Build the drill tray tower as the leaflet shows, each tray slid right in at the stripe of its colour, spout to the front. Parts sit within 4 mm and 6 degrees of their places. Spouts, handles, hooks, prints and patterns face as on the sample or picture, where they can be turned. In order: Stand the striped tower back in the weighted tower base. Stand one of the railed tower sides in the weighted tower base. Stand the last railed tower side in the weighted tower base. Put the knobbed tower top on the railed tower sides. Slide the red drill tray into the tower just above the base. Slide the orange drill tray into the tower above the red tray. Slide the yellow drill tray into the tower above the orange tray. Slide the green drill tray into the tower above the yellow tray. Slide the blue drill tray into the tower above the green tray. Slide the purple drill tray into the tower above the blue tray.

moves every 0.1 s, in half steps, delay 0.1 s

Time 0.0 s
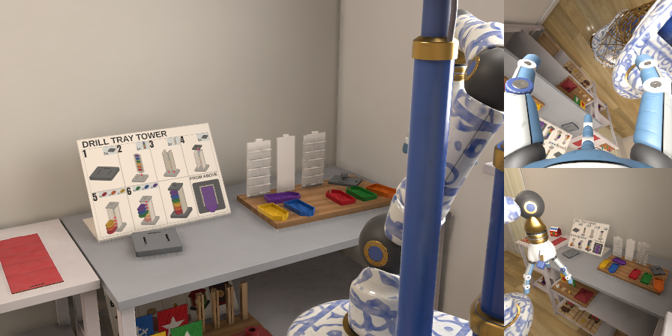C517 R600583557501600500436501423142t500418647i571541647m429541647e590534477

hold
R500496500
R500484500e500486500
R500470500e500468500
R500458500e500456500
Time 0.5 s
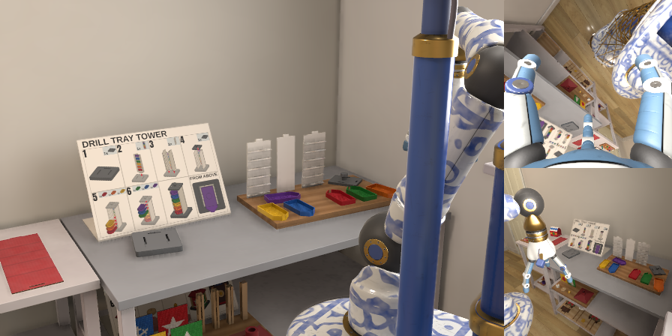C517 R600579557501600500436501423142t500418647i571541647m429541647e590531477

R500448500e499454501
R500446500e499456501
R499454501e499458501
R500460500e500458500
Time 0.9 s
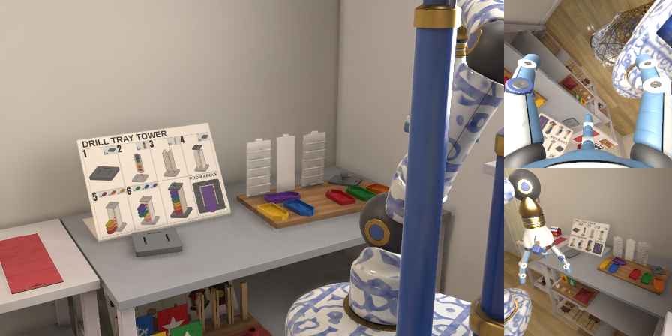C517 R599569557501600500436501423142t500418647i571541647m429541647e590522477

R500456500e500458500
R500456500e500458500
R500458500e500458500
R500460500e501458499
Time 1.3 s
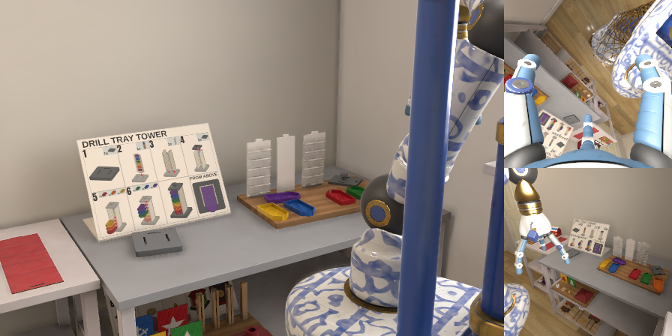C517 R599560557501600500436501423142t500418647i571541647m429541647e590513477

R500458500e500458500
R500462500e500458500
R500472500e503460497
R500486500e503476497
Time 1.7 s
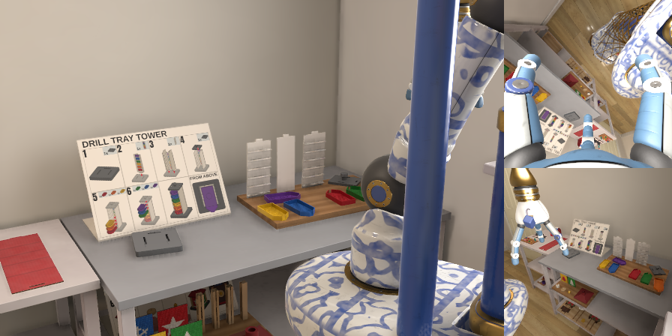C517 R600552557501600500436501423142t500418647i571541647m429541647e590504477

hold
hold
hold
hold
R494502506500516500500t500502500i498499500m502499500
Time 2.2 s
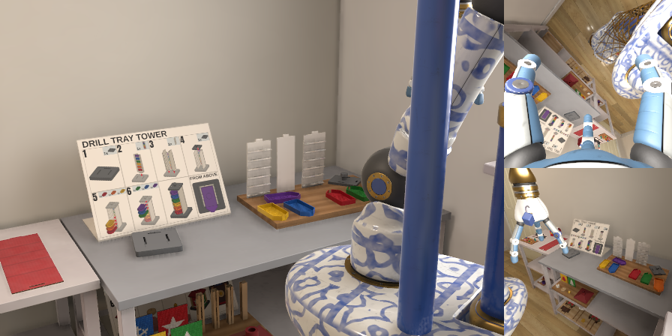C517 R600552557501600500436501423142t500418647i571541647m429541647e591503477

R490504513500532500500t500508500i493496500m507496500
R487506515500540500500t500512500i490494500m510494500
R489506514500540500500t500511500i491495500m509495500
R487506513500540500500t500508500i491495500m509495500
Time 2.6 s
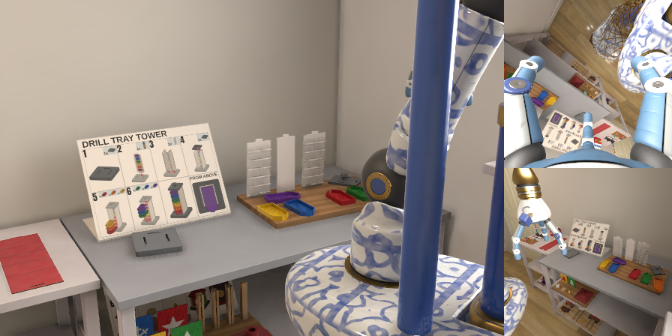C517 R598553559501600500421501439128t500428647i562536647m438536647e585501479

R487506513500540500500t500506500i491495500m509495500
R489506514500540500500t500505500i491495500m509495500
R489506514500540500500t500505500i491495500m509495500
R489506514500540500500t500506500i491495500m509495500
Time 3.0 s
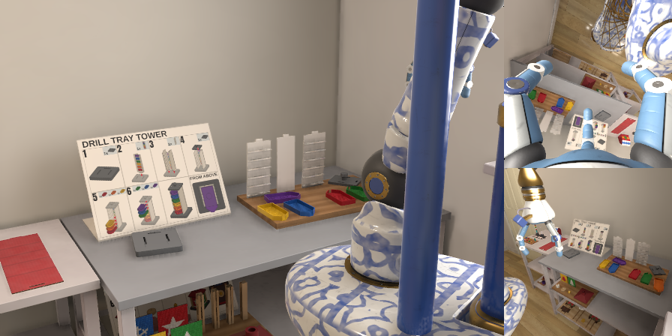C517 R595554562501600500407501464107t500436647i552530647m448530647e580498483

R489506514500540500500t500508500i491494500m509494500
R489506514500540500500t500508500i490494500m510494500
R489506514501538501500t500508500i490494500m510494500
R489506514501538499500t500508500i490494500m510494500
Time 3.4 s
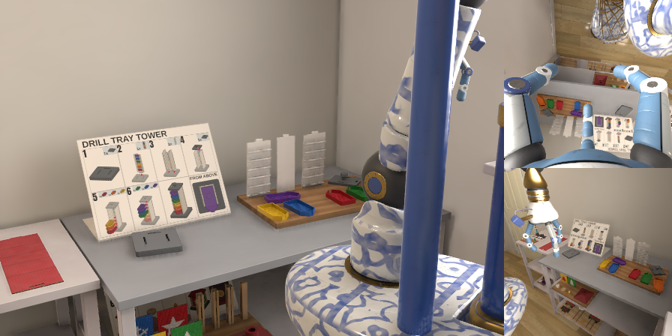C517 R593556565501600500400501493084t500445647i541524647m459523647e575497486

R487506513500540500500t500508500i489494500m511494500
R487506513500540500500t500509500i489494500m511494500
R489506514500540500500t500512499i489494499m511494499
R489506514500540500500t500512500i493496500m507496500
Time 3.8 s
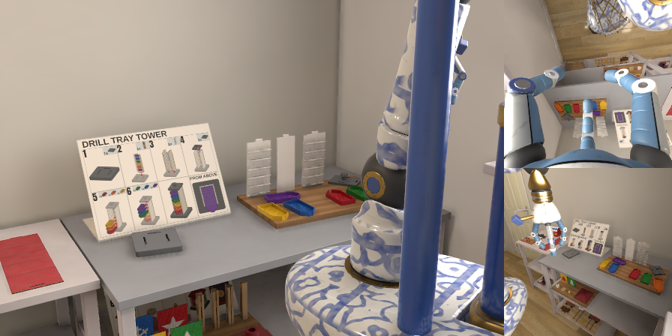C517 R590557568501600500402501521058t500456647i529517647m471517647e571496489

R489506514500540500500t500513500i495497500m505497500
R489506514501538501500t500512500i496498500m504498500
R489506514501540501500t500503499i495497498m505497498
R489506514500540500500t500512495i482490492m518490492
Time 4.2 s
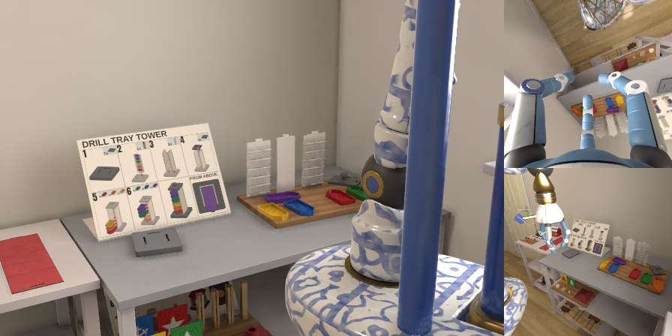C517 R588559571501600500412500548037t500471647i522513647m478513647e568495492

R486506514500540500500t500505500i499500500m501500500
R489506514500538500500t500510497i491495496m509495496
R490506513500540500500t500496503i508505504m492505504
R489506514500540500500t500498502
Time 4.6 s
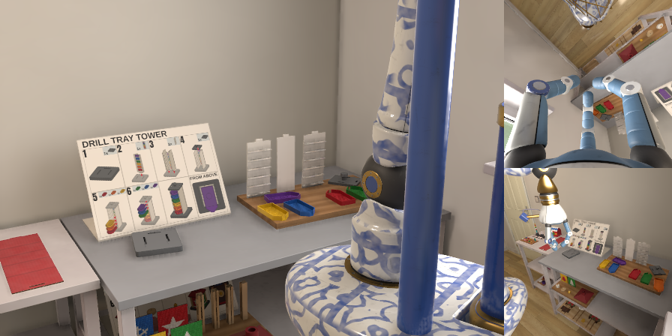C517 R585560574501600500430501571018t500479644i513508643m487508643e566495495

R486506514500540500500t500497502
R489506514500540500500
R489508514500540500500
R489508514500538500500i501500500m499500500
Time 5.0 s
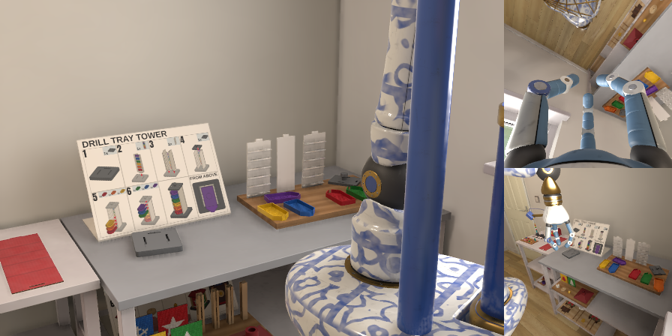C517 R583562577501600500454501589031t500476646i520512647m480512647e564495498

R487506513501538501500
R489506514501540501500
R489506514500540500500
R489506514500540500500
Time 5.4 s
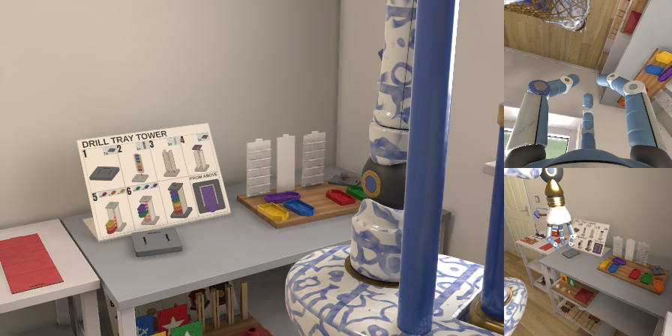C517 R580563580500600500481500598032t500476646i521512647m479512647e562495501

R489506514500540500500
R489506514500540500500
R489506514500538500500
R487508513500538500500
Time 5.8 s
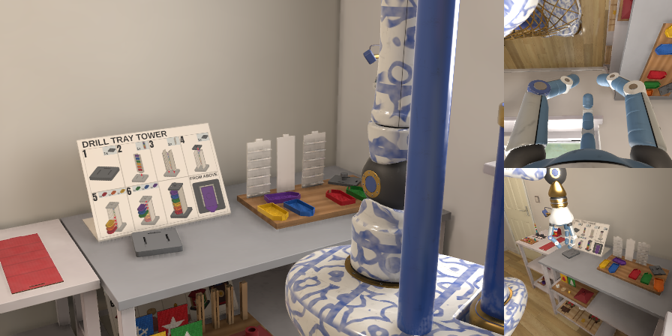C517 R578565583501600500510500599032t500476646i521512647m479512647e560495504

R489506511501536499500
R493504507501524499500
hold
hold
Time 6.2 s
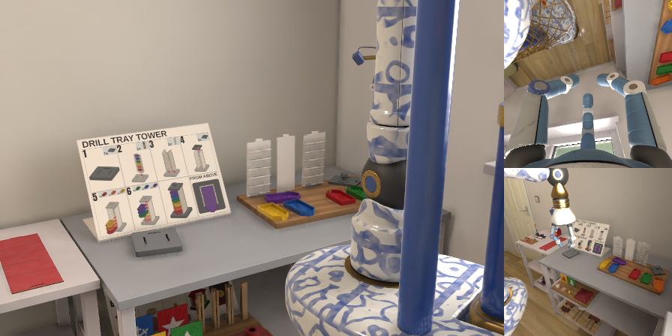C517 R576566584501600500531500595032t500476646i521512647m479512647e559495505

hold
R496502507500516500500
R490504513500532500500
R487506515500540500500
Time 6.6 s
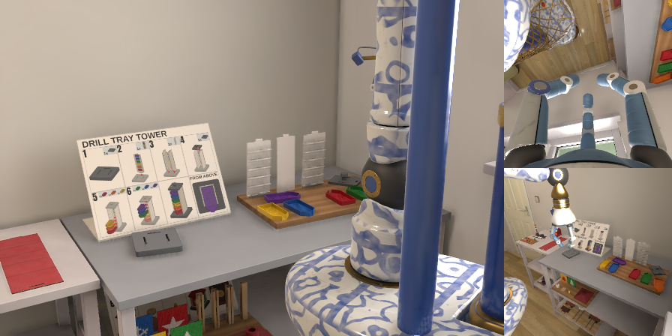C517 R576566585501600500538499592032t500476646i521512647m479512647e558495506

R489506514501540501500
R490506513501540501500
R487508513500540500500
R487508513500540500500
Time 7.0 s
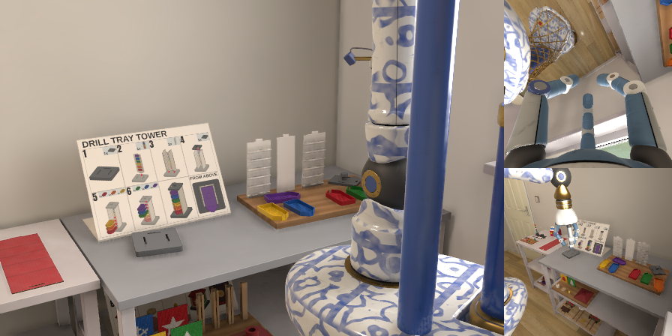C517 R573568588501600500563499578032t500476646i521512647m479512647e557496509

R489506514500540500500
R490506516500540500500
R489506514500538500500
R487506513501538501500
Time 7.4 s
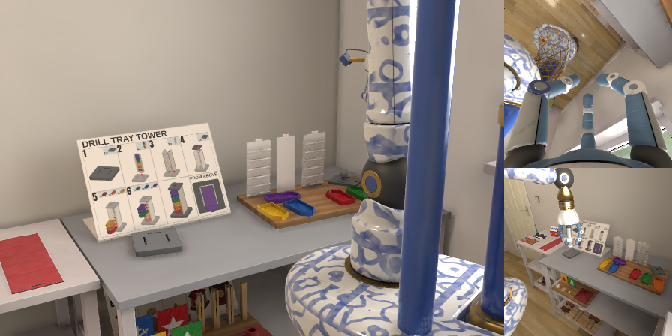C517 R570569591501600500583499556032t500476646i521512647m479512647e555496512

R489506514501540501500
R489506514500540500500
R489508514500540500500
R489508514500540500500
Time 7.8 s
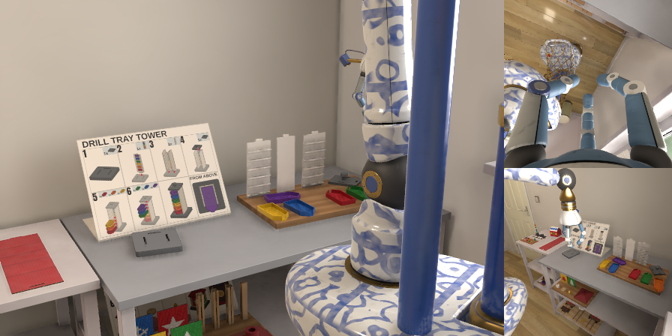C517 R568571594501600500595499530032t500476646i521512647m479512647e552497515

R489506514500540500500
R489506514500538500500
R487506513500538500500
R487506513500540500500
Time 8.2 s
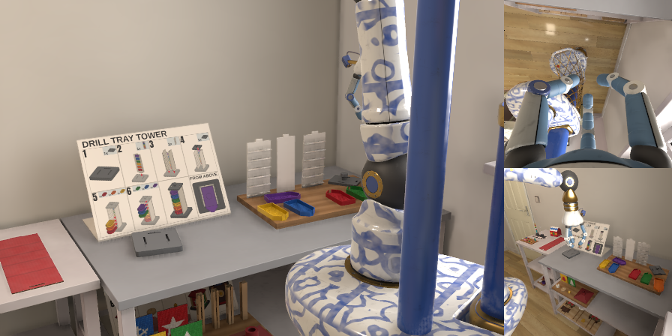C517 R566572597501600500600499505032t500476646i521512647m479512647e551498517

R489506514500540500500
R489506514501540501500
R489506514500540500500
R489508514500540500500
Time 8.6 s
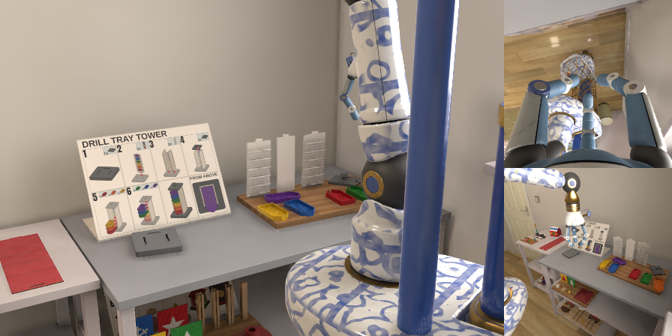C517 R563573600500600500597500476032t500476646i521512647m479512647e548499520

R487508515500540500500
R489506514501538499500
R489506511500538500500
R487506513500540500500e477508514
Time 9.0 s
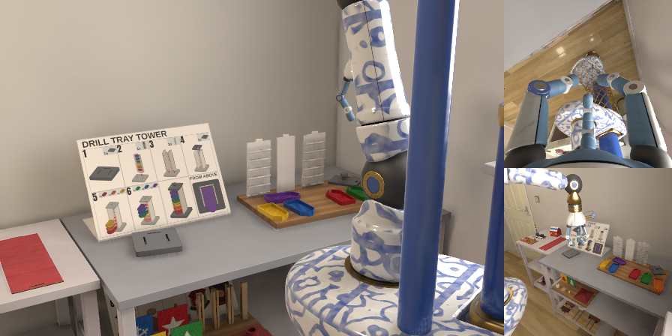C517 R561575603501600500585499447032t500476646i521512647m479512647e544501524

R489506514500540500500
R487506515500540500500
R489508514500540500500
R489508514500540500500
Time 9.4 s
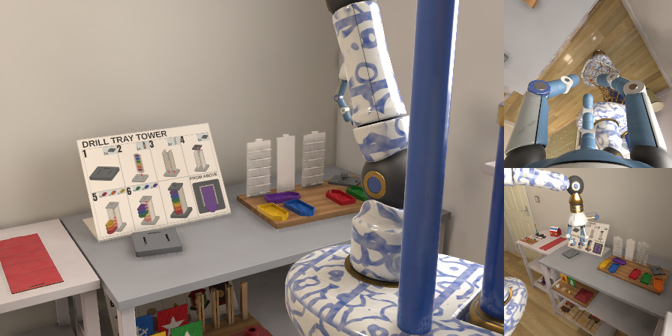C517 R558577606501600499566499424032t500476646i521512647m479512647e540503528

R489506514503540500500
R489506514501540501500
R490506513500538500500
R489508514500538500500
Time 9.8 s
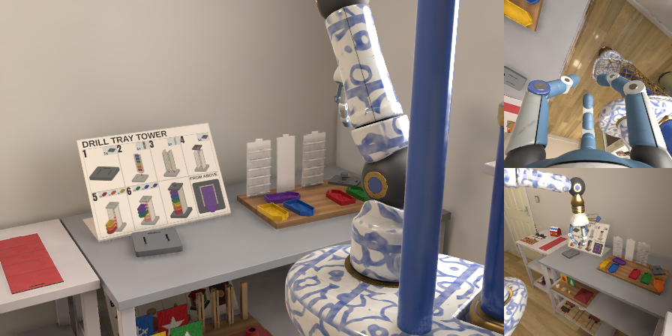C517 R556578609500600500541500409032t500476646i521512647m479512647e537505530

R487506513500540500500
R489506514500540500500
R490506513500538500500
R491504508500524500500
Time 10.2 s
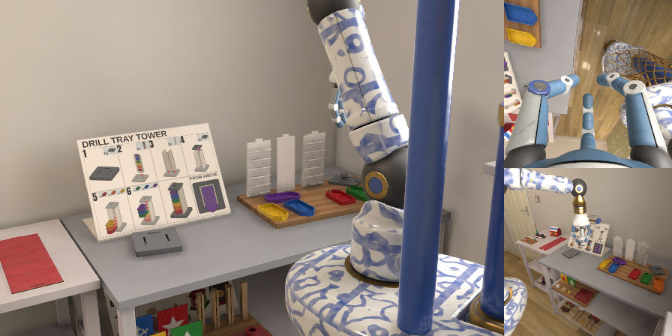C517 R553580612500600500514500401032t500476646i521512647m479512647e533508533

hold
R500500500
hold
hold
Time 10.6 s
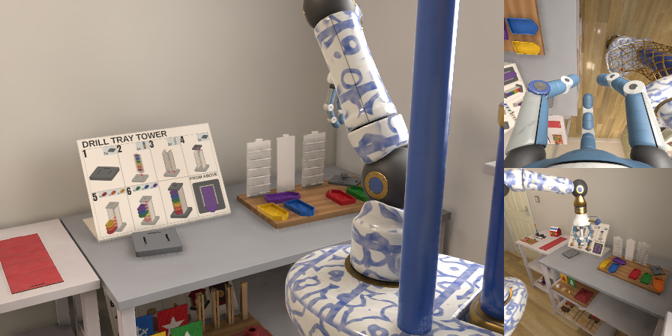C517 R553580612501600500506500400032t500476646i521512647m479512647e533508534

B503497497
B509491492
B517483486
B524476481
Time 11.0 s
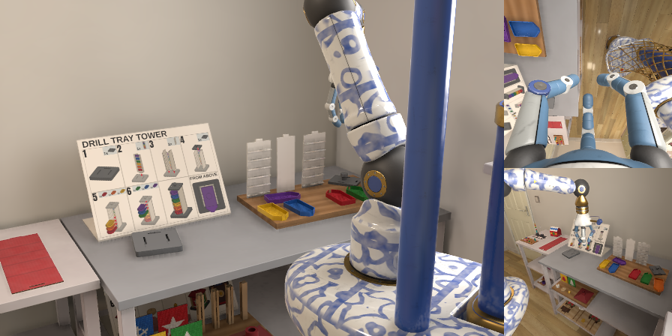C517 R555580617501600500504500400032t500476646i521512647m479512647e533508539

B529471476
B533466472
B538461468
B541457465
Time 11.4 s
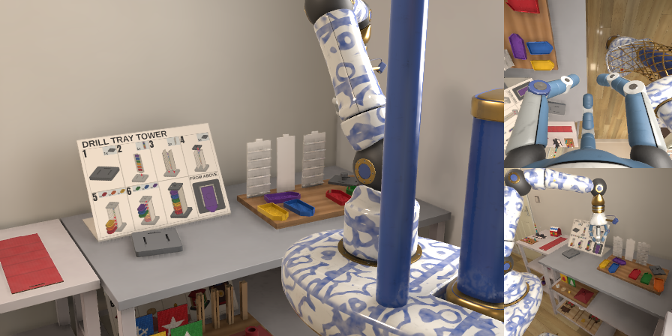C517 R562580634501600500498500400032t500476646i521512647m479512647e535508555

B543455463
B544453463
B545453463
B544454463
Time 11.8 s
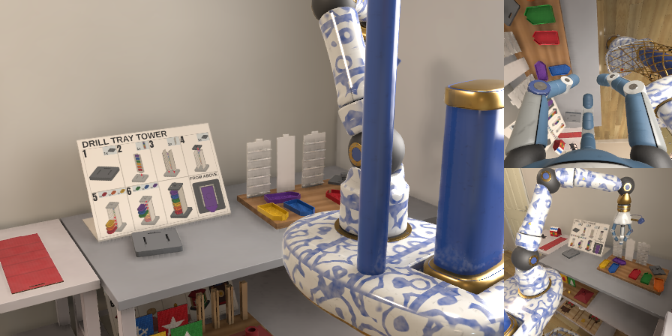C517 R579580664500600500486500401032t500476646i521512647m479512647e543508591

B541457464
B538460467
B535465471
B530470475
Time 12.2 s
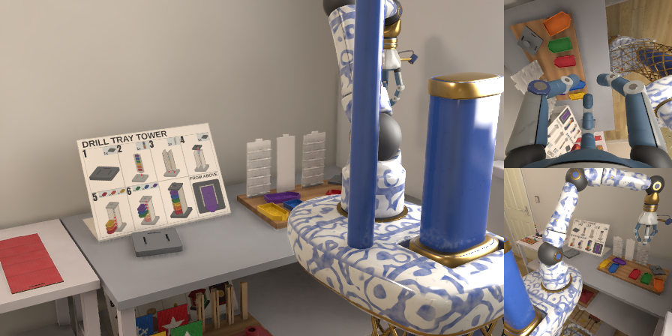C517 R593580683500600500477500403032t500476646i521512647m479512647e550508611

B524476480
B518482485
B511489491
hold
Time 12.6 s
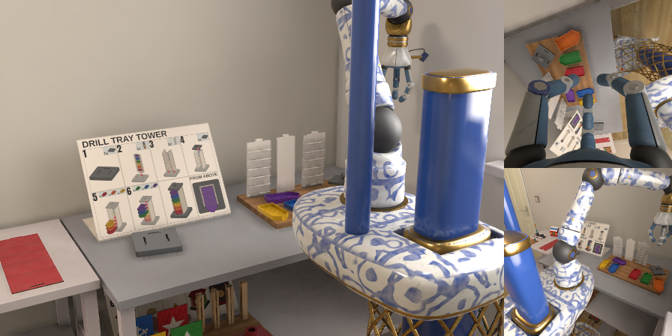C517 R603580696500600500472500404032t500476646i521512647m479512647e557508629

hold
hold
hold
R494502503500498500500
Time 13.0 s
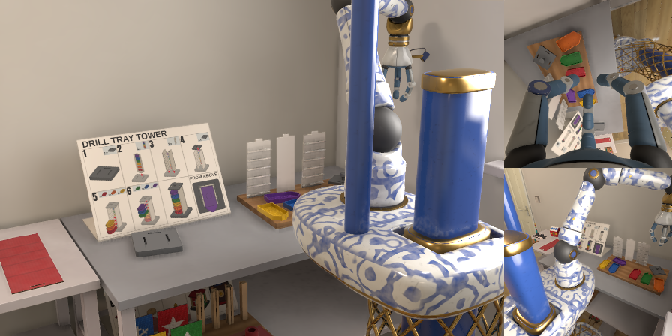C517 R603580696500600500472500404032t500476646i521512647m479512647e557508629

R465512513500490500500
R431524524500482500500
R408532535500476500500
R399536538500474500500
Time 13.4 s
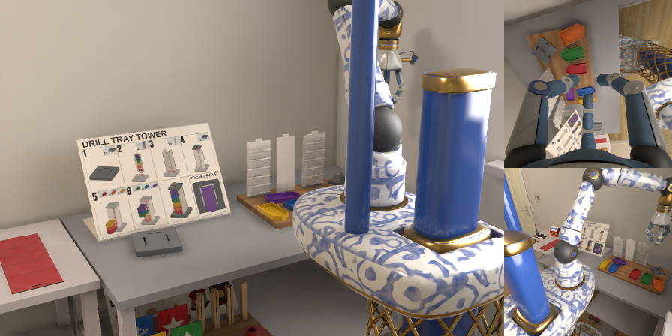C517 R593583699501600500480500402032t500476646i521512647m479512647e555508629

R398536536500472500500
R398536536500472500500
R397536538500472500500
R397536538501474501500
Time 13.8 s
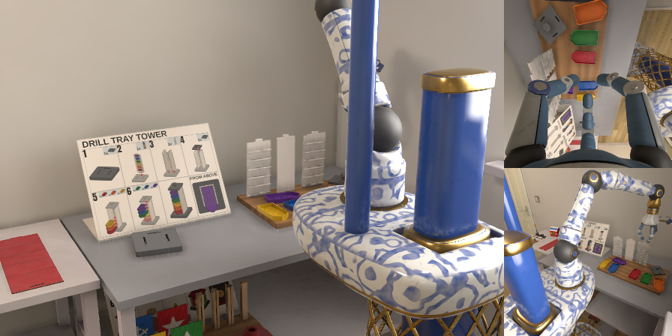C517 R572591707501600499500499400032t500476646i521512647m479512647e547512631

R397536538501474501500
R398536536501472501500
R398536536500472500500
R398536536501472501500
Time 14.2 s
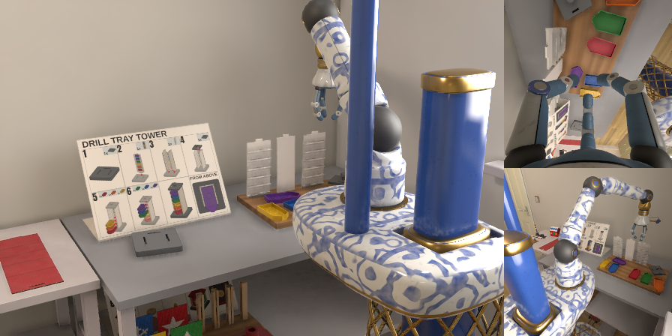C517 R550599714501600499520499402032t500476646i521512647m479512647e540518635

R398536536501472501500
R401536536501474501500
R414532532501478501500
R431526526501482501500
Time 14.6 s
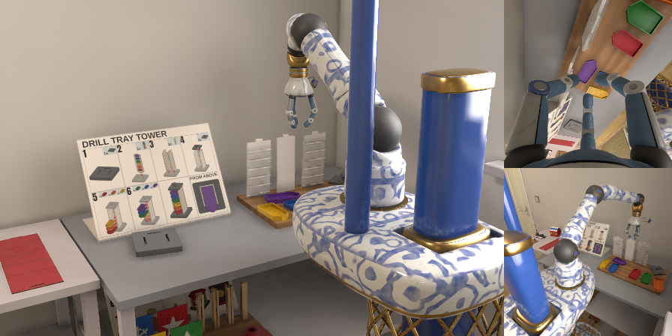C517 R527607723501600499540499409032t500476646i521512647m479512647e531530643

R460514517501488501500
R486504506
hold
hold
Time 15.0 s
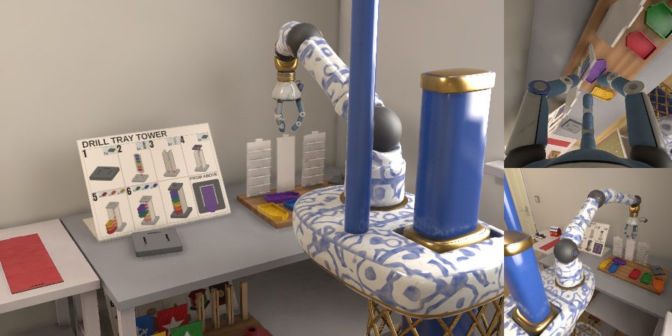C517 R522609725501600500545500411032t500476646i521512647m479512647e530533645

hold
hold
R503514503
R503530506
R500538506
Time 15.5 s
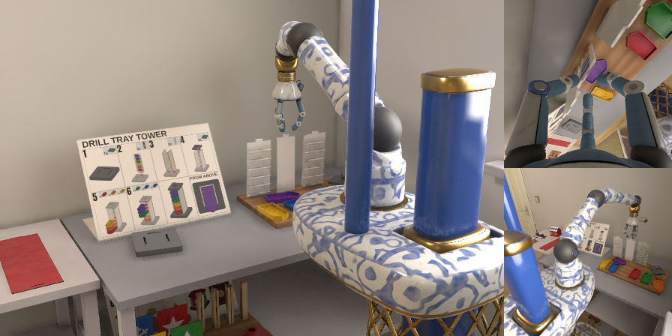C517 R522611725500600500545500411032t500476646i521512647m479512647e530535645

R499536501
R499532499
R500530500
R500518500
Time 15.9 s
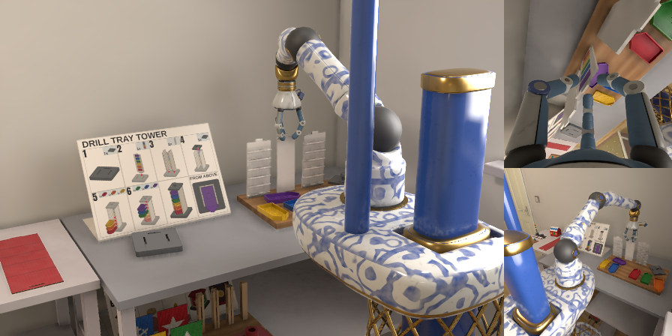C517 R522618725500600500545500411032t500476646i521512647m479512647e529537647

hold
hold
hold
Rt500502500i497498500m503498500
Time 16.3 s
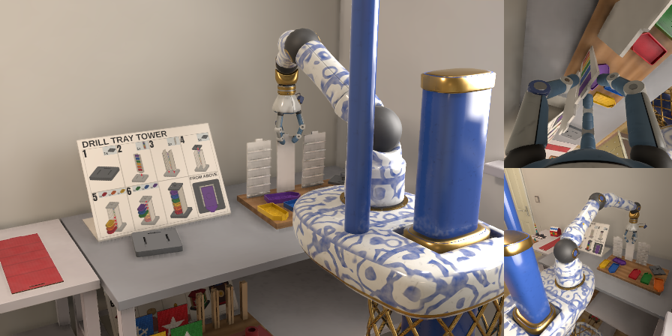C517 R522620725500600500545500411032t500476646i521512647m479512647e529537647

Rt500505500i495497500m505497500
hold
Rt500505500i495497500m505497500
Rt500505500i495497500m505497500
Rt500505500i495497500m505497500
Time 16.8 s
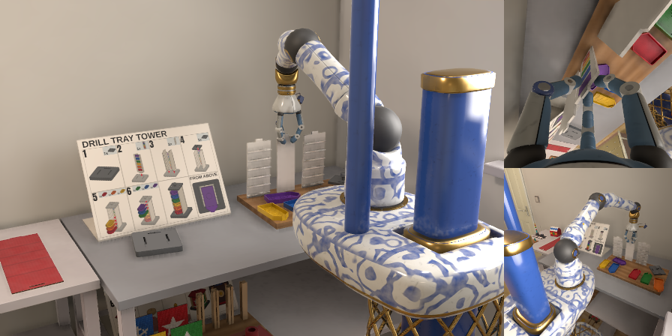C517 R522620725500600500545500411020t500482646i515509647m485509647e529537647

Rt500505500i495497499m505497499
Rt500505500i495497499m505497499
Rt500505500i495497500m505497500
Rt500499500m500500501
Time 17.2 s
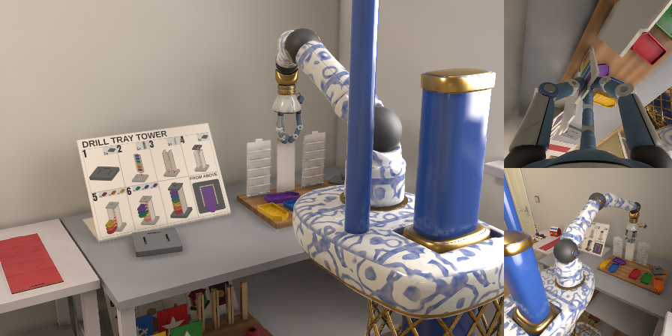C517 R522620725500600500545500411008t500487647i510506647m490506647e529537647

Ri495497500m499500500
Rt500503499i498498499m502498499
Rt500516493i486491490m517490490
Rt500526485i474484477m529483477
